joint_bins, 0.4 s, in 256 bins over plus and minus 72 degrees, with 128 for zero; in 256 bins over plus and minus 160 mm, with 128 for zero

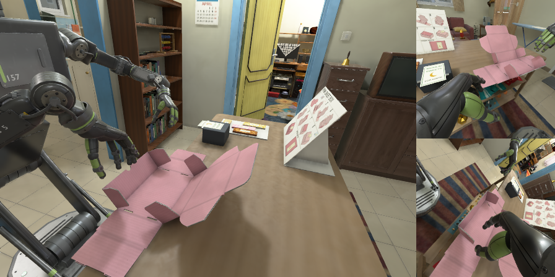R joints 46 31 -40 104 66 -91 -46, 462 -117 920, 24 -18 -95, -2 98 -19, 57, tips 19 21 125, 21 81 128, 4 106 125, -12 107 121, -28 104 102. L joints -23 68 7 108 109 -44 -5, 366 310 872, -11 -63 -77, -98 18 -1, 75, tips 21 -7 127, 22 -106 124, 4 -87 125, -12 -77 122, -25 -61 108. Torso joints 419. Base. Camera 820 -457 1240, -25 85 -45, 95 31 5

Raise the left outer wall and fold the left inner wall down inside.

128 128 128 128 128 128 128 149 128 128 128 128 126 127 128 128 128 128 128 128 128 128 128 128 128 128 128 128 128 128 255 127 132 127 128 128 128 128 121 128 128 122 127 128 116 124 128 128 128 128
